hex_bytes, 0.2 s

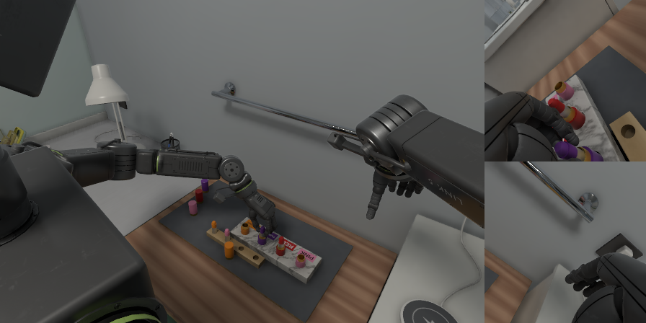R 248 346 410, 0 100 0, 72 0 70, 81, tips 13 -10 103, 18 89 104, 3 90 105, -11 90 102, -24 88 86. L 49 620 609, 4 100 -1, -86 4 52, 10, tips 13 -29 104, 20 -52 105, 4 -52 105, -9 -36 47, -18 -35 43. Base. Camera 1478, -1 54 84, 100 1 0

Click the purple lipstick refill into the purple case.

8017FB7FD8008008000008008008008008008008008008008008008008008008008068037FC800800800C9E8008468018007BE8018007B68018038048107FE806814800800800
